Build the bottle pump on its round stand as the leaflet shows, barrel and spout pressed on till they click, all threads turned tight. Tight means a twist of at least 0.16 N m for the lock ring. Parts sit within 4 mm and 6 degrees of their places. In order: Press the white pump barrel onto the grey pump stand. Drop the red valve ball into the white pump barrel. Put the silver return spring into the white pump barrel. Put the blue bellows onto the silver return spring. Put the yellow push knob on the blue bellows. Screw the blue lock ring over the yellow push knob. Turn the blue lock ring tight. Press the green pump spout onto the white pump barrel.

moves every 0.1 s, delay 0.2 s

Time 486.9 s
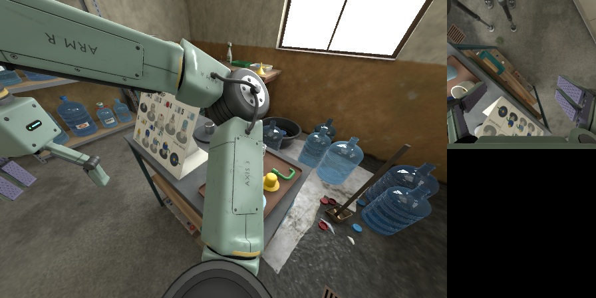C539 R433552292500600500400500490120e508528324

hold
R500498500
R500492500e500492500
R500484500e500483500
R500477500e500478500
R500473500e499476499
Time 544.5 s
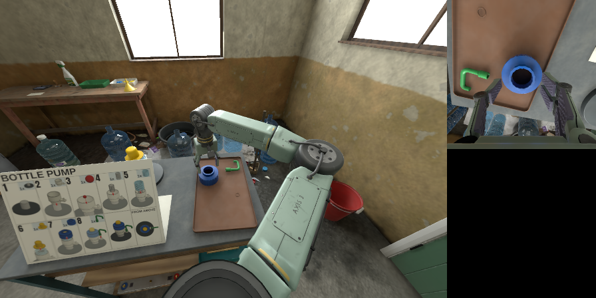C539 R484622370500600500407500464074e558564318

R500509500
R500506500
hold
hold
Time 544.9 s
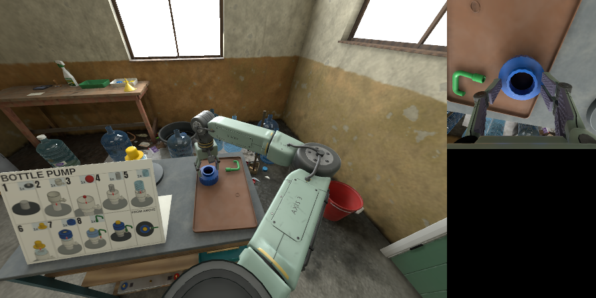C539 R484627370500600500407500464074e558567318

hold
R500500500500500500469
hold
hold
hold
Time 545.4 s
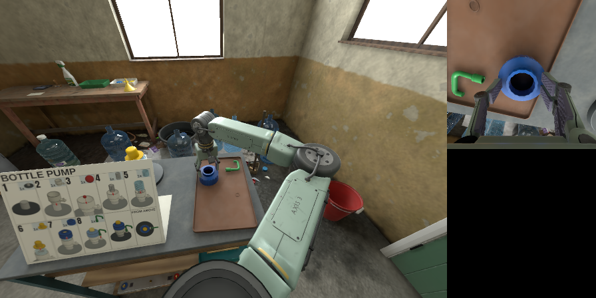C539 R484628370500600500407500464073e558568318

hold
hold
hold
hold
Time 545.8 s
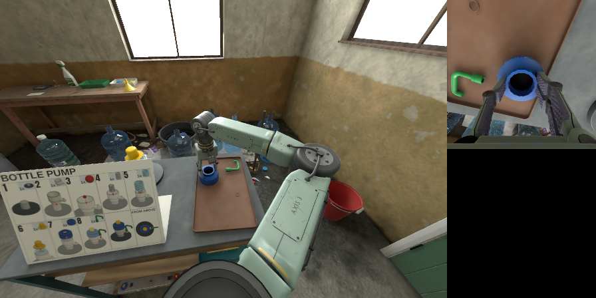C539 R484628370500600500407500464056e558568318

hold
hold
R500494500
R500484500
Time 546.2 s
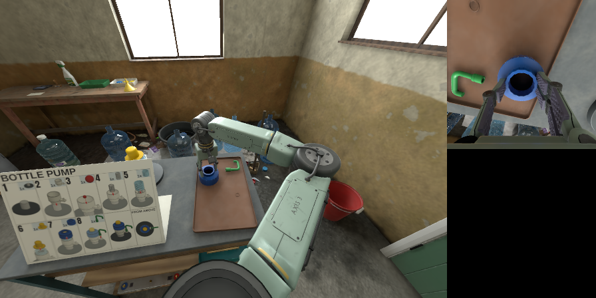C539 R484628370500600500407500464055e558568318

R499471500500499500500
R497459501500498500500
R488455503500496500500
R476458505500492500500
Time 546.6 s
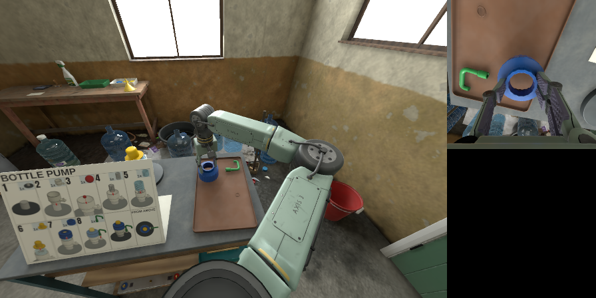C539 R484619370500600500407500463055e558564318

R465464508500490500500
R459471510500490500500
R455475510500490500500
R453478508500490500500
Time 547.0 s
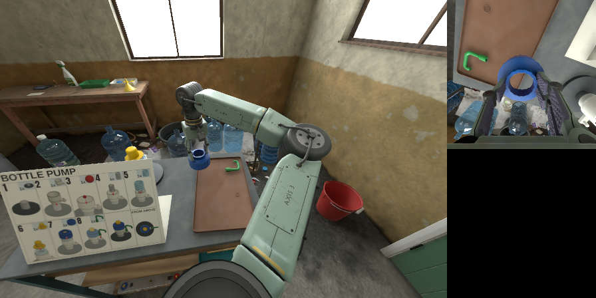C539 R473602373500600500412500453055e549556322

R452479506500490500500
R452478504501490500500
R453479501501490500500
R453479498501490500500
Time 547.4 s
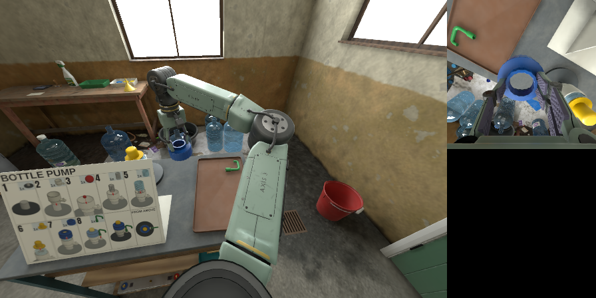C539 R452592376500600499420500440055e530551330

R452479496500490500500
R452479495500490501500
R452479494501489501500
R452480494501490500500
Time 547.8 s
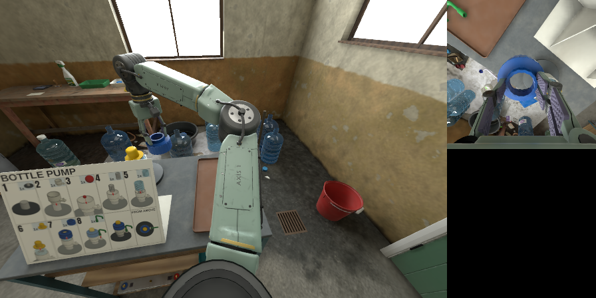C539 R432583375501600499430500429055e510547334

R453484494501491500500
R455490494501493500500
R467500496500496500500
R483510498500498501500
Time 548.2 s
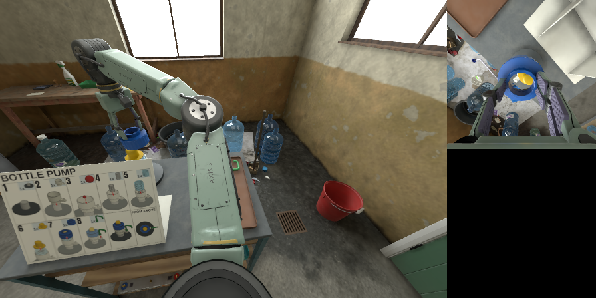C539 R414575373500600500440500420055e489544332

R495514500
R501510501
R500505500500500500500
hold
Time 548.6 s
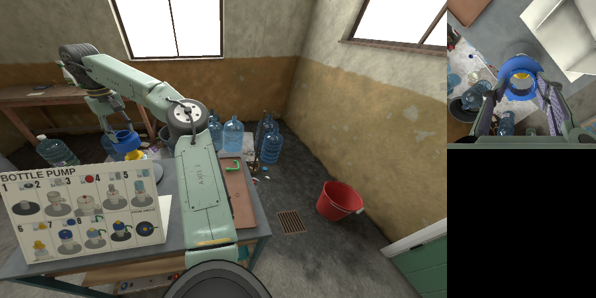C539 R405579371500600500443500418055e480545331

hold
hold
R500506500
R500514501
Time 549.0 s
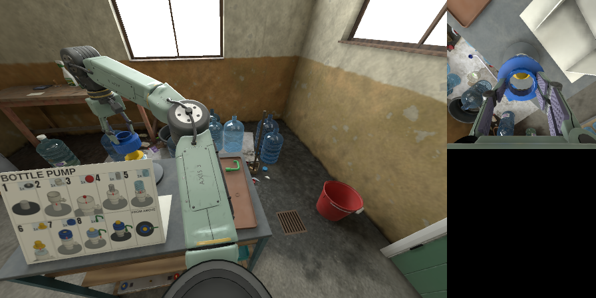C539 R405580372500600500443500418055e481546332

R500523501
R500529500
R500529500
R500527500
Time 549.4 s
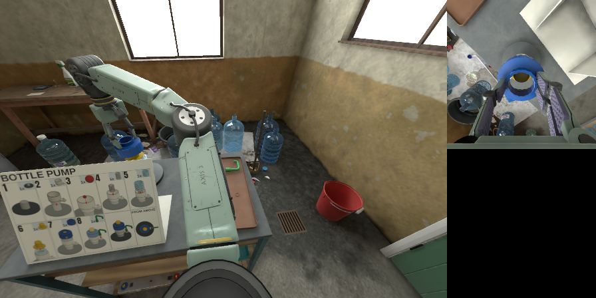C539 R405587372500600500443500418055e482548333

R500521500
R500516500
R500511500
R500507500500504500500
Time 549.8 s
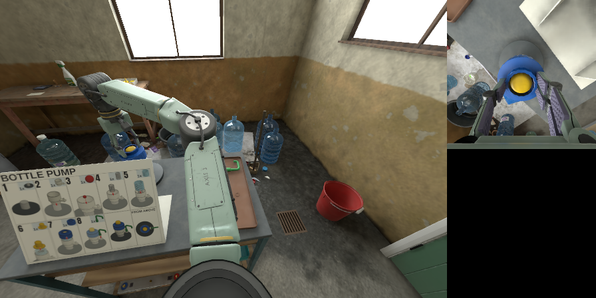C539 R405597372500600500443500418055e485554335

R500504500500523500500
R500502500500543500500
R500502500500554500500
R500502500500556500500
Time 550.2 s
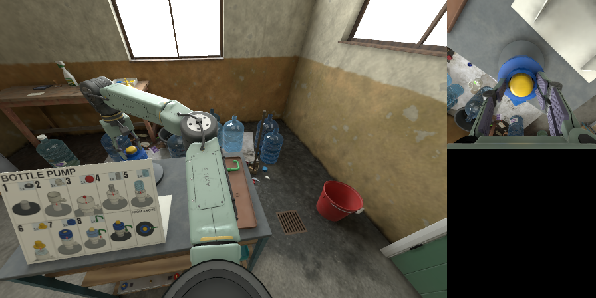C539 R405599372500600500426500433055e486555336

R500502500500556500500
R500503500500555500500
R500503500500556500500e500493498
R500503500500556500500
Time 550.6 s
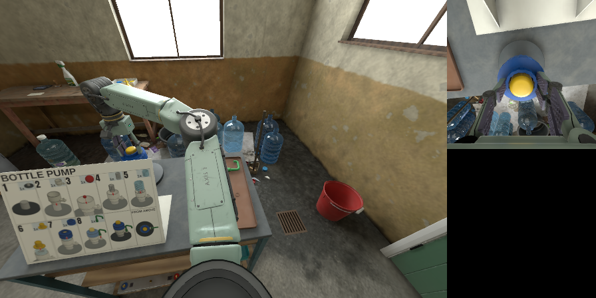C539 R405600372500600500400500508055e486553335

R500503500500555500500
R500503500500556500500
R500503500500555500500
R500503500500557500500
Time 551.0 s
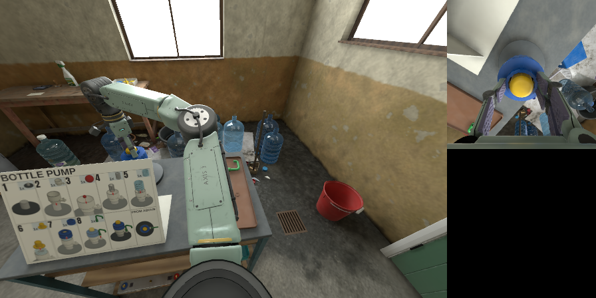C539 R405599372500600500438500578055e486550334

R500503500500556500500
R500503500500556500500
R499503500500556500500
R499503500500556500500
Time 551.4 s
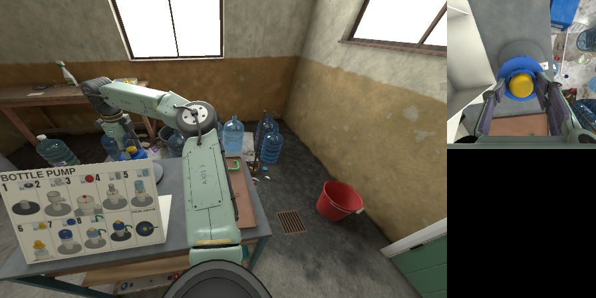C539 R405600372500600500516500599055e486547333

R499503500500556500500e500500500
R499503500500557500500
R500503500500557500500
R499503500500557500500e500502501
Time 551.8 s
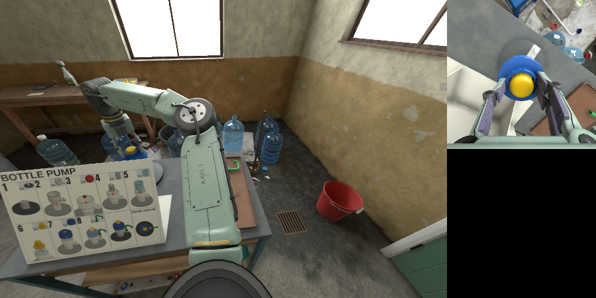C539 R405600371500600500583500556055e486545333

R499503500500556500500
R499503500500556500500
R499503500500556500500e500503501
R500503501500557500500
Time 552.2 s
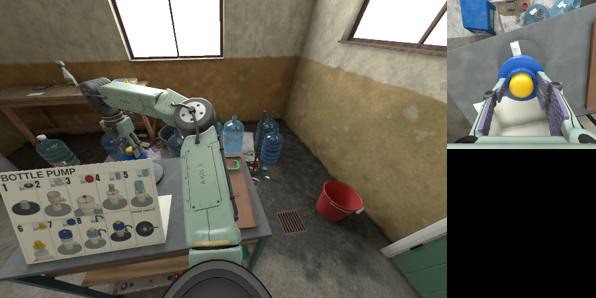C539 R405600371500600500597500477055e486545332

R500503501500556500500
R500503501500557500500
R500503501500555500500
R500503500500553500500
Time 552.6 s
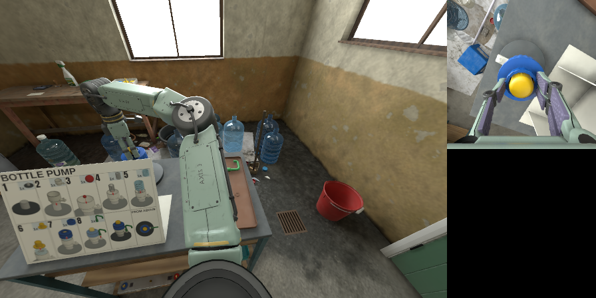C539 R405600372500600500548500412055e486544332

R500503500500534500500
hold
hold
hold
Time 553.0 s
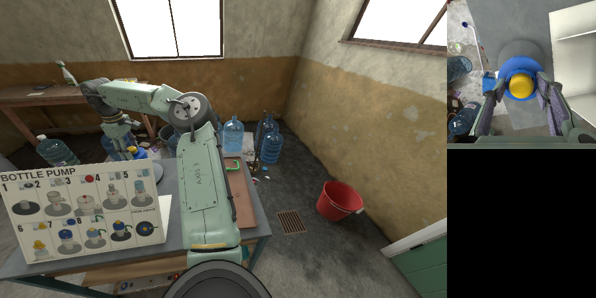C539 R405600372500600500490500400055e485541331

R500502500500500500511
R501501500
hold
R500500500500496500500
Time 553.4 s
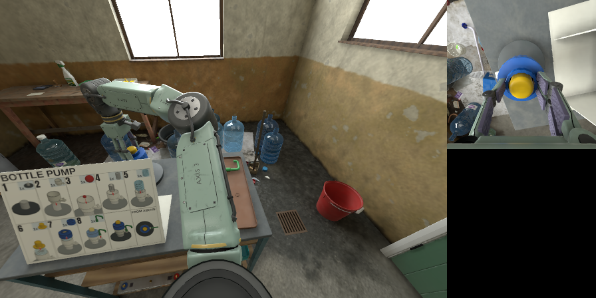C539 R405600372500600500490500400058e485541330

R500500500500476500500
R500500500500454500500
R500500500500443500500
R500500500500442500500
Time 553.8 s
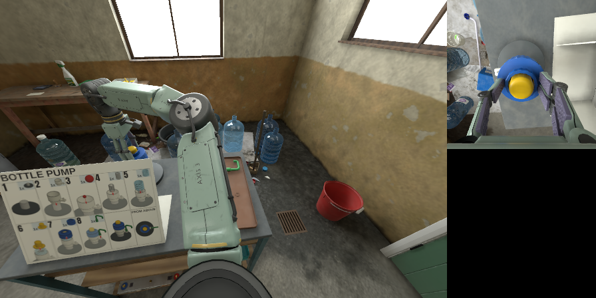C539 R405600372500600500515500401066e485542331

R500500500500441500500
R500500500500441500500
R500500500500441500500
R500500500500441500500
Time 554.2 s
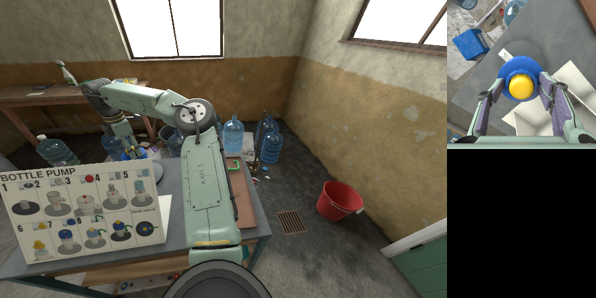C539 R405600371500600500585500447066e486545333

R500500500500441500500
R500500500500440500500
R500501500500441500500
R500500500500442500500
